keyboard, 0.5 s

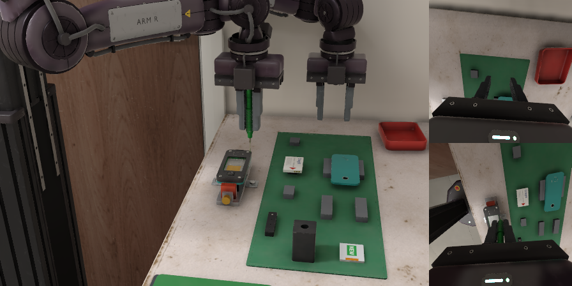R 48 387 907, 0 100 0, 96 0 -28, 13. L 224 431 1039, 0 100 0, 98 0 -20, 42. Base. Camera 496, -2 42 91, 100 4 0

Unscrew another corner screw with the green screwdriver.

R> a3 f8 w22 e50 x13
